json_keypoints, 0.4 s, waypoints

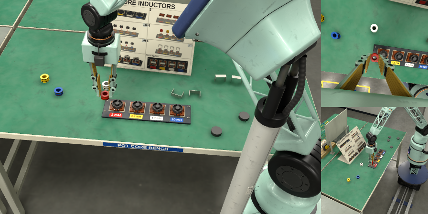R 617 429 104, 1 2 -100, -34 -94 -2, 33. Base. Camera -373 542 1065, 65 -22 -73, -28 -96 5
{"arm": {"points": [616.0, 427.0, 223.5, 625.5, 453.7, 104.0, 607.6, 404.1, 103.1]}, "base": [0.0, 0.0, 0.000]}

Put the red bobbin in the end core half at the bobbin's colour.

{"arm": {"points": [609.6, 385.9, 204.9, 616.0, 404.2, 84.9, 602.5, 367.1, 85.0]}, "base": [-0.1, -0.1, 0.000]}
